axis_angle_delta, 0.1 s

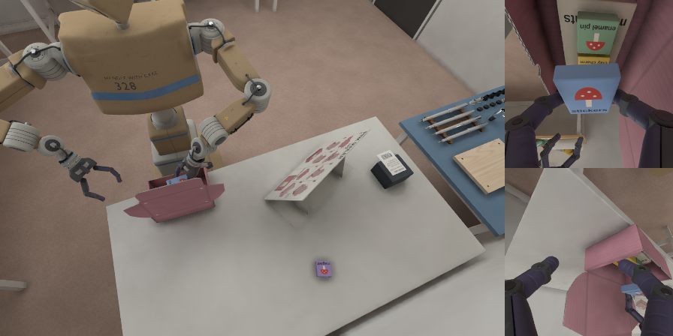R 371 -227 140, 41 42 -81, -71 70 0, 72, tips 0 -45 146, 0 44 147. L 411 29 126, 6 -55 -83, 99 11 -1, 52, tips 0 34 146, 0 -34 146. Base. Camera 892 170 1023, -46 15 -88, 28 96 2

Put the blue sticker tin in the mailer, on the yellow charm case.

right position: 0.0 0.0 0.0; gripper: 7.2; thumb: 0.0 0.0 0.0; index: 0.0 0.0 0.0
left position: 1.0 -3.3 -1.2; rotation: -0.02 -0.11 -0.99 4.0; gripper: 3.7; thumb: 0.0 -1.9 -0.5; index: 0.0 2.8 -0.8
base: 0.0 0.0 0.0
